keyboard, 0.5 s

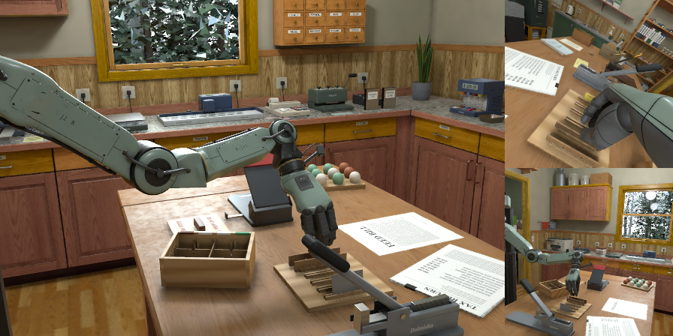R 153 483 1081, 15 99 4, 32 -1 -95, 8, tips 19 43 148, 31 69 150, 8 70 150, -13 48 80. Base. Camera 574, -1 27 96, 100 2 0

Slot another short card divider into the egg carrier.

> a1 f41 w1 x1
